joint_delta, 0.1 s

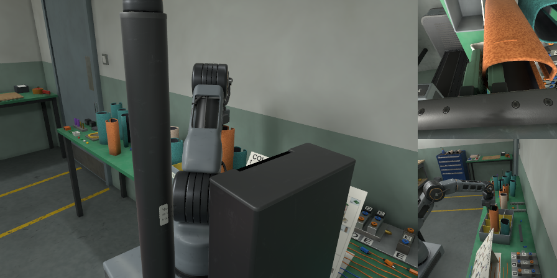R joints 43 39 71 0 70 -49, 466 -377 305, 0 0 -100, 11 -99 0, 7. Torso joints 572. Base. Camera -384 321 707, 74 -57 -36, -61 -80 2

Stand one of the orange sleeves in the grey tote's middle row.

R499526529500444504493 B500500500
